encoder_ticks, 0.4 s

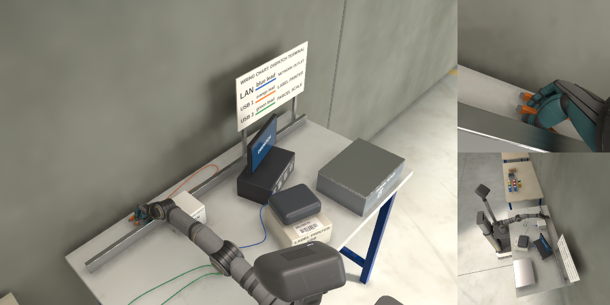R joints -5 68 -13 31 25 32 12, 777 57 14, 25 33 -91, 95 -27 16, 15, tips 13 26 104, 18 53 106, 4 54 105. Torso joints 448. Base. Camera -249 501 1219, 57 -52 -64, -70 -71 -4
1994,2826,1906,2396,2333,2410,2188,15,13,26,104,18,53,106,4,54,105,448,0,0,2048

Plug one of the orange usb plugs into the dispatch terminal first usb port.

1990,2812,1913,2428,2337,2379,2175,10,13,28,105,18,47,106,4,49,105,448,0,0,2048
